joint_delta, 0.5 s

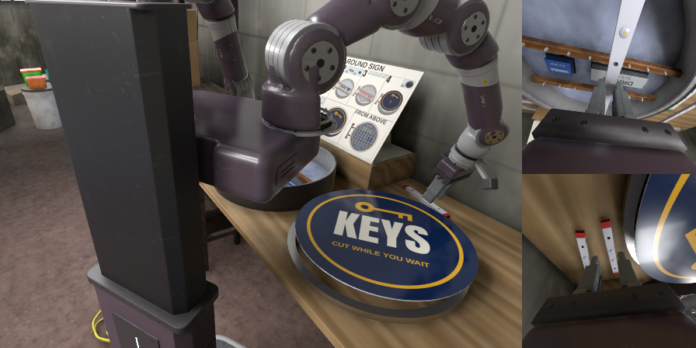R joints 42 56 38 53 28 41 -124, 444 -438 76, 16 28 -95, -87 50 0, 32. L joints -14 4 89 69 83 5 -98, 400 82 108, 27 -16 -95, 49 87 0, 17. Torso joints 878. Base. Camera -457 -403 530, 78 43 -46, 49 -87 2

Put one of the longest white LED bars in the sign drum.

R500519453540507489491500 L481581453452371496642483 B500500500
